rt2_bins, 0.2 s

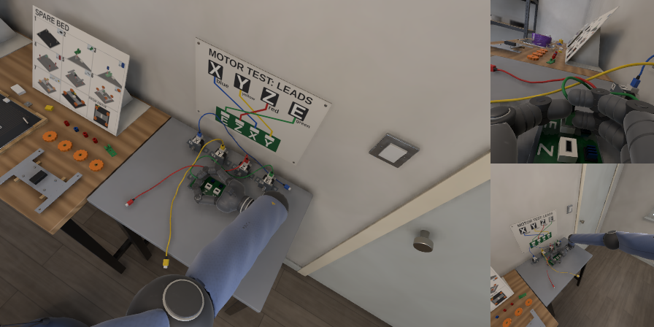R 876 -289 42, 13 98 -13, 98 -11 19, 0, tips 0 -12 158, 15 4 159, -15 10 160. Base. Camera 493 -522 838, 54 12 -83, 43 -89 15

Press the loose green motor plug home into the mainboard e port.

0 129 128 132 128 128 128 255 128 128 128 128 128 128 128 128 128 128 128 128
